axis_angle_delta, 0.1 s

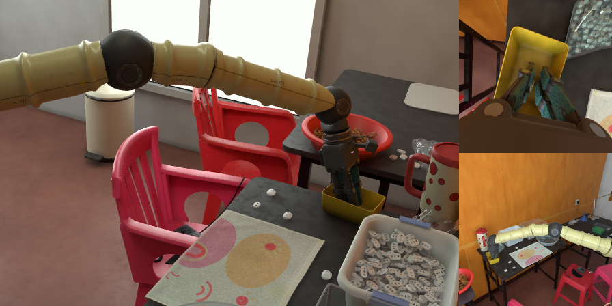R 1081 -392 39, 20 -29 -94, -82 -57 1, 13. Camera 319 -1402 764, 36 82 -45, 93 -37 7

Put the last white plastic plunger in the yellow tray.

position: -0.6 0.3 3.3; rotation: 0.11 -0.98 -0.18 0.1
